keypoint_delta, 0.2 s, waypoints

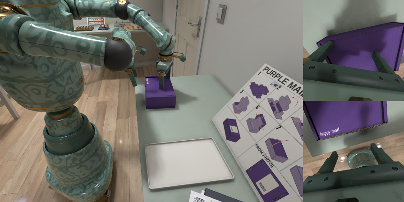R -89 392 748, 22 98 1, 6 0 -100, 90. L 68 423 779, 2 100 2, -36 3 -93, 109. Base. Camera 505, -1 58 82, 100 1 0

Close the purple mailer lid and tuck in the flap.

R511497464512502445519489526 L499492497515501545485498471 B500500500
